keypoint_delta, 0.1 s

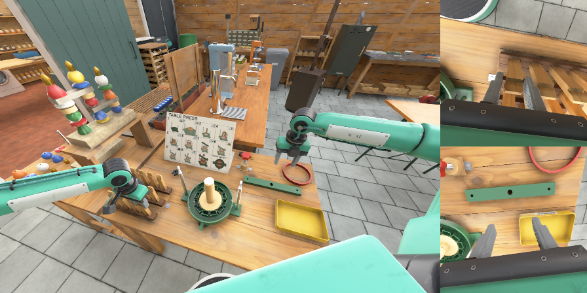R 279 474 423, 0 100 0, 98 0 -18, 60. L -323 578 289, 1 100 0, -96 1 28, 35. Base. Camera 695, 0 67 74, 100 0 0

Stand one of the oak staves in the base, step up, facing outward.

R500500500 L500505499501500501501500501 B500500500
